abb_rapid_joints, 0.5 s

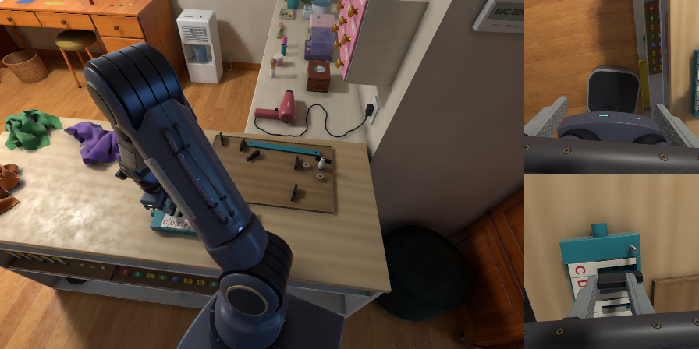R joints -5 36 -31 109 -12 29 -25, 421 -353 855, 2 -9 -100, 25 -96 9, 36. L joints -37 18 3 87 -16 89 42, 375 43 1175, 0 0 -100, 0 -100 0, 110. Torso joints 528. Base. Head -68 52. Camera 1 -71 1535, 23 -57 -79, -93 -37 0
T_ROB_R: MoveAbsJ [-4.6,35.7,-30.8,109.2,-11.7,29.3,-24.7], vmax, fine, tool0;
T_ROB_R: g_MoveTo 35.8;
T_ROB_L: MoveAbsJ [-37.4,17.7,2.7,86.5,-16.1,89.2,42.2], vmax, fine, tool0;
T_ROB_L: g_MoveTo 110.0;
Set_torso [528.4];
Set_base [0.0,0.0,0.0];
Set_head [-68.2,51.8];

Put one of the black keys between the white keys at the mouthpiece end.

T_ROB_R: MoveAbsJ [-3.6,38.2,-30.3,108.7,-11.4,27.7,-24.5], vmax, fine, tool0;
T_ROB_R: g_MoveTo 0.0;
